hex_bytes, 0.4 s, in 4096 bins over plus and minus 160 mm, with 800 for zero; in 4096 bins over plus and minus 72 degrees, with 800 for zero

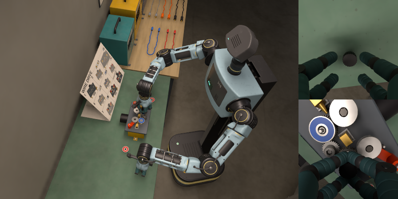R 39 1218 788, 0 100 0, -71 0 70, 0, tips 19 -5 130, 19 4 131, -19 5 130, -19 -5 130. L 43 1293 453, 0 100 0, 33 0 94, 30, tips 19 23 131, 19 -23 131, -19 -23 131, -19 23 131. Base. Camera 1349, 5 82 58, 100 -6 0

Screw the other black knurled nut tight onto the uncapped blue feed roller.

7FD7FB8017FE7F9C85FFF800800800800800800800800800800800800800800800800800800BB4800800800800800800800800800800800800800800800
